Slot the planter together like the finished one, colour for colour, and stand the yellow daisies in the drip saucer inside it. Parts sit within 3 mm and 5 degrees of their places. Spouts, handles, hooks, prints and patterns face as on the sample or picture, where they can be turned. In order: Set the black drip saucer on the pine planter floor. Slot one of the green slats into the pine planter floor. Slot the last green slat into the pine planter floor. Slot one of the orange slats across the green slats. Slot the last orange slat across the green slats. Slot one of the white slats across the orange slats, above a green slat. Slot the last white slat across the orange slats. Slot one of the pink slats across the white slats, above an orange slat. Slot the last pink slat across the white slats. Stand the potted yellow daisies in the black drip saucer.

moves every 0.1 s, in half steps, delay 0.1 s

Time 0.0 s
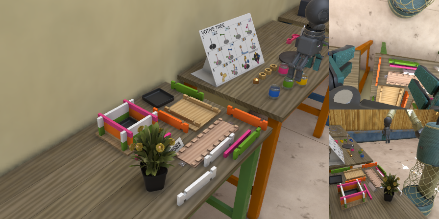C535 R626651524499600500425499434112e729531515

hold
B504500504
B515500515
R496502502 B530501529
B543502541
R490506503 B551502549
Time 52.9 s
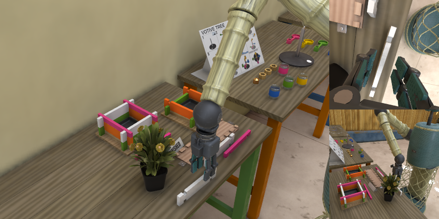C535 R533709459500600500571500430042e583568530

R485524486
R485536486502502500500e474524481
R491544493e474528485
R496538498500500502500
R498524500
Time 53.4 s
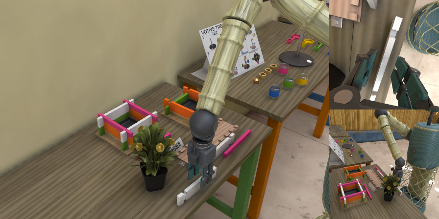C535 R530716457501600501571500429042e577573526

hold
R500502498
hold
R500500500500500500460
R500500500500500500460
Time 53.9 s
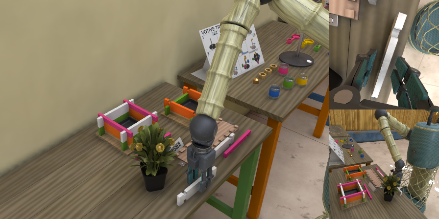C535 R530719457500600500571500430042e576574525

R500500500500500500462
hold
hold
hold
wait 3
R500484502
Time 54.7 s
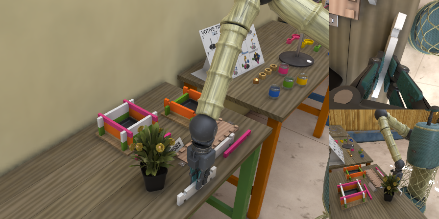C535 R530720457500600500571500430011e576574525

R501468506
R506454521e531476528
R510446539e545472545
R513442560e560470557
R518442572500498498500e567470562
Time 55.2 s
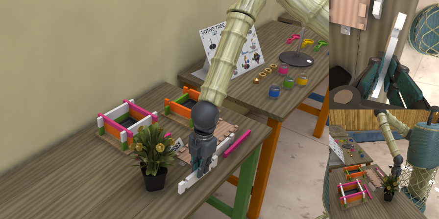C535 R531709463499600500571501430011e582569531

R519442581e575472567
R519444585e579474567
R516448590500498500500e579482565
R513454594e579488563
R507462597e574498559
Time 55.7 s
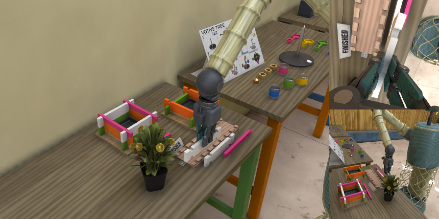C535 R536694487499600500572500431011e603562549

R501470599502498498500e566504554
R494476602e561510549
R488484603500498500500e553516544
R484490605500498500500e546520541
R482494605e538522537
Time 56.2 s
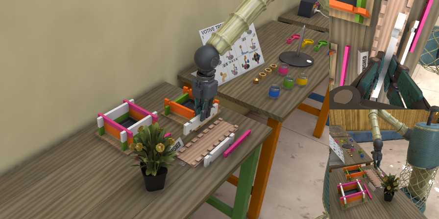C535 R536687515500600499573500432011e622564564

R478500602502498500500e531526532
R477504600e523528529
R472506602502498500500e517530526
R470510601e511532523
R471512599
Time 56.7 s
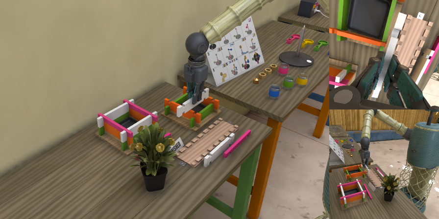C535 R530688543500600500575499433011e630572573

R471512599502498502500
R471512597
R469514597502498500500e494538515
R471518593
R474520586500498500500
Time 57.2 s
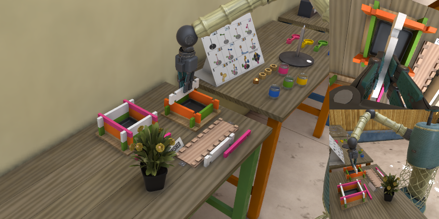C535 R522692570501600500576500435011e630581578

R478520566
R485524545
R491522523
R497518506
R498506500502500502500
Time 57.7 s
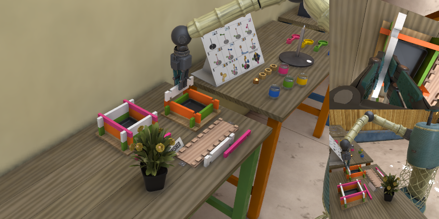C535 R518698584501600500576499435011e627589580

R500500498
R500498498
hold
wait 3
R500498498
hold
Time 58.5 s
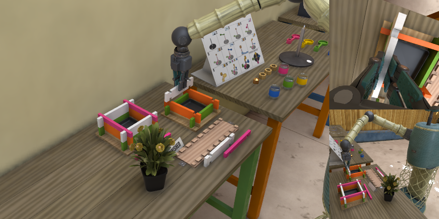C535 R518699584500600500576500435011e626589580

R500498498
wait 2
R500502496
R501508494500500498500
R500514496
R500518498e497518506
R500516500e499516506
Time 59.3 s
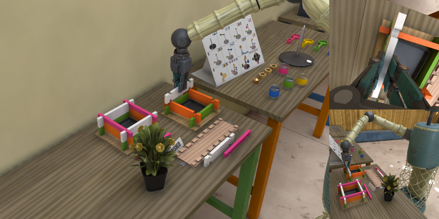C535 R518701584501600500576500435011e625590579

R502512500e498508502
R500510498e498504500
R500512498e498506502
R500514498e496508502
R498516498e496510502
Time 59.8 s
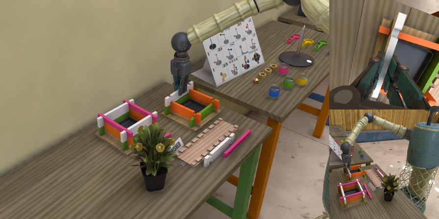C535 R518705584501600501576500435011e625592580

R498516498e496508500
R500516498500500500500
R500512500
R500506500
hold
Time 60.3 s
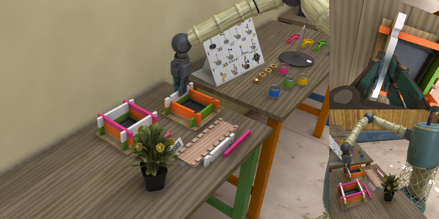C535 R518706584500600500576500435011e625593580

hold
R500502498500500500523
R500500498
hold
hold
